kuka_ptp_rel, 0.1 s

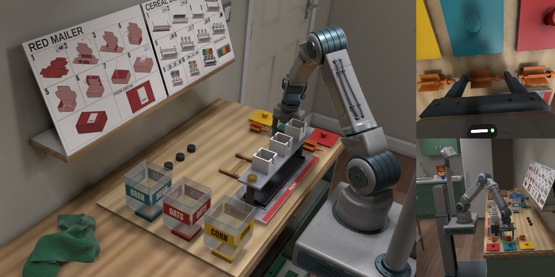R joints 25 39 -18 104 19 40 35, 459 -318 36, 1 0 -100, -100 -2 -1, 85. Torso joints 481. Base. Camera -115 1111 967, 46 -71 -54, -82 -57 4

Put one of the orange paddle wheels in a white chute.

PTP_REL {A1 -0.44, A2 -1.46, A3 -0.61, A4 -0.13, A5 -0.63, A6 1.59, A7 0.46}
GRIP(79.6)
